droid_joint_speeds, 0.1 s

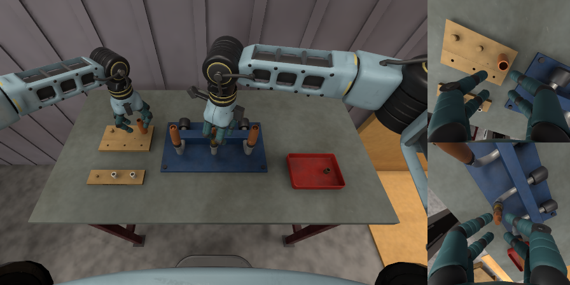R joints 88 20 -93 95 -92 86 -75, 448 -17 182, 0 0 -100, 87 -50 0, 18, tips 18 -17 131, 19 17 131, -19 16 131, -19 -16 131. L joints 82 43 -98 78 -95 77 -31, 546 256 103, 0 3 -100, 39 -92 -3, 34, tips 19 25 131, 19 -25 131, -19 -24 131, -19 24 130. Torso joints 796. Base. Head 0 57. Camera 126 1 633, 55 0 -84, 0 -100 0

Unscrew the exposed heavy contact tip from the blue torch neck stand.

[0.01, -0.09, -0.02, -0.01, 0.00, -0.02, 2.24, 0.83, 0.000, 0.000, 0.000, 0.000, 0.000, 0.000, 0.000, 0.000, 0.000, 0.000, 0.000, 0.000, 0.00, 0.78, -0.09, 1.09, -0.19, -0.05, 0.34, 0.70, 0.000, 0.000, 0.000, 0.000, 0.000, 0.000, 0.000, 0.000, 0.000, 0.000, 0.005, 0.009, 0.007, 0.000, 0.000, 0.00, 0.00, 0.00]
